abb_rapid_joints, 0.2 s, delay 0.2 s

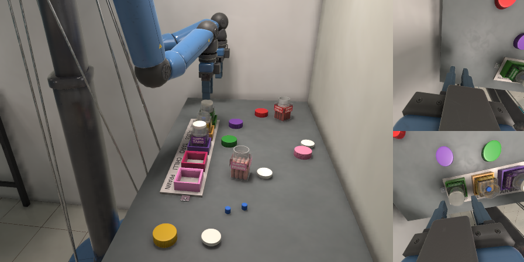R joints -51 7 100 0 -106 70, 330 89 143, 0 0 -100, -34 -94 0, 60. L joints 16 1 106 0 -107 -36, 425 315 142, 0 0 -100, -34 -94 0, 18. Torso joints 804. Base. Camera 121 -989 541, 13 88 -45, 99 -16 -2
T_ROB_R: MoveAbsJ [-50.5,6.6,99.8,0.1,-106.4,70.4], vmax, fine, tool0;
T_ROB_R: g_MoveTo 59.8;
T_ROB_L: MoveAbsJ [16.0,1.3,106.0,0.1,-107.4,-36.1], vmax, fine, tool0;
T_ROB_L: g_MoveTo 18.0;
Set_torso [804.4];
Set_base [0.0,0.0,0.0];

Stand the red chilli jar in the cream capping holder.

T_ROB_R: MoveAbsJ [-50.5,6.5,99.9,0.1,-106.4,70.3], vmax, fine, tool0;
T_ROB_L: MoveAbsJ [16.0,1.3,106.0,0.0,-107.4,-36.0], vmax, fine, tool0;
Set_base [0.0,0.0,-8.7];
